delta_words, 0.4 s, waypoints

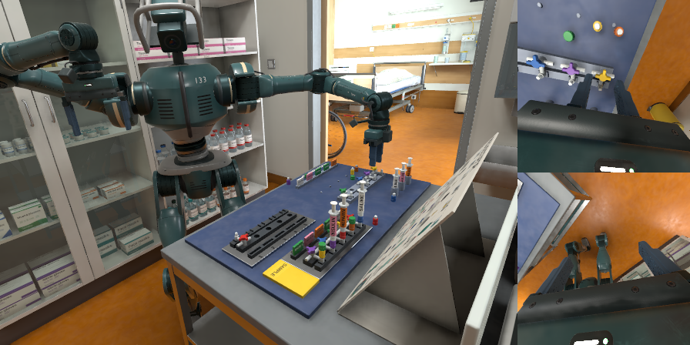R -405 153 755, 0 100 0, -97 0 -23, 110. L 390 394 1025, 0 100 0, 69 0 72, 38. Base. Camera 465, -3 37 93, 100 7 0

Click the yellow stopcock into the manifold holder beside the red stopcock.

R right 0 L left 2 down 25 near 1 tipaway 0 B500500500
